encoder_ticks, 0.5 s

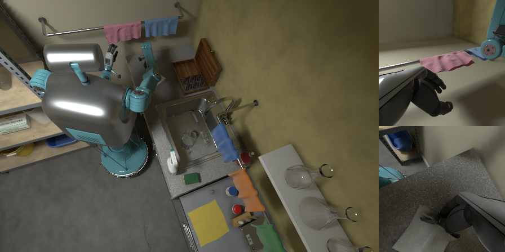R joints 63 5 -46 43 37 -97 -23, 520 -176 33, -46 -52 -72, 48 53 -69, 0, tips 14 50 120, 21 52 124, 4 57 126. L joints 5 0 -26 98 40 30 -45, 527 74 201, 99 -10 -10, -10 -2 -99, 34, tips 15 -23 124, 21 -71 125, 4 -72 125. Torso joints 411. Base. Camera -442 -459 1278, 42 -7 -91, 16 -98 15
2760,2101,1527,2542,2472,941,1789,0,14,50,120,21,52,124,4,57,126,2103,2050,1751,3163,2503,2388,1535,34,15,-23,124,21,-71,125,4,-72,125,411,0,0,2048

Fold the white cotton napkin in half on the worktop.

2740,2117,1542,2587,2481,961,1789,28,16,22,125,21,67,125,4,69,125,2103,2050,1751,3163,2503,2388,1535,33,15,-23,124,21,-71,125,4,-71,125,411,0,0,2048
